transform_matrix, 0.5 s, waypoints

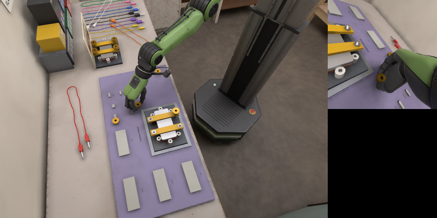R 715 -141 26, 0 0 -100, 100 3 0, 21, tips 15 30 125, 24 65 125, 6 66 125, -10 40 59. Base. Camera 949 245 728, -36 -36 -86, -71 70 1
matrix: -0.028 1.000 -0.004 0.715 1.000 0.028 0.002 -0.141 0.002 -0.004 -1.000 0.026; gripper: 0.021; thumb: 0.015 0.030 0.125; index: 0.024 0.065 0.125; middle: 0.006 0.066 0.125; ring: -0.010 0.040 0.059
base: 0.000 0.000 0.000

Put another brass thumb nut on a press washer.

matrix: -0.104 0.995 -0.003 0.721 0.995 0.104 0.002 -0.109 0.002 -0.003 -1.000 0.066; gripper: 0.005; thumb: 0.016 0.041 0.122; index: 0.023 0.059 0.124; middle: 0.006 0.062 0.123; ring: -0.010 0.041 0.057
